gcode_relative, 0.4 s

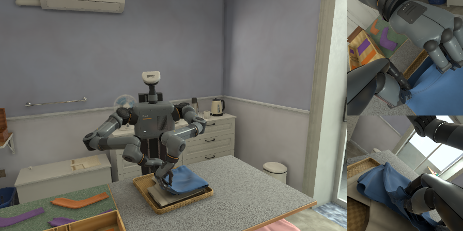R 533 -41 938, -1 26 -96, -17 95 26, 0, tips 15 52 121, 25 66 125, 6 69 124, -14 64 121. L 654 -22 944, -1 26 -97, -3 96 26, 0, tips 16 -34 123, 23 -47 124, 6 -45 123, -13 -47 121. Base. Camera 1703 -196 1541, -95 20 -22, 21 98 -3

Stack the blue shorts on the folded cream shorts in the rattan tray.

T1 G91 G1 X-0.2 Y-1.4 Z-3.0
T2 G91 G1 X0.4 Y-1.8 Z-3.6 A0.5 B-0.1 C0.0 S0.0
